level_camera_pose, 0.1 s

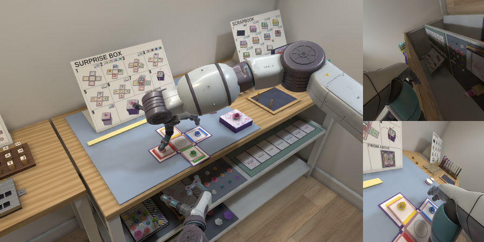R -10 685 803, 5 100 6, 62 -8 78, 119, tips 21 -44 130, 34 161 136, 6 160 148. L 3 763 607, -58 17 79, -80 1 -59, 85, tips 21 14 152, 22 -128 153, 9 -55 93. Base. Camera 1548, 0 61 79, 100 0 0
R497671451505600506562492578119t500500500i500500500m500500500 L501691402442517579420501441085t500500500i500500500m500500500 B500500500

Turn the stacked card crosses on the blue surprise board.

L506691407442517579419501441085i500498500
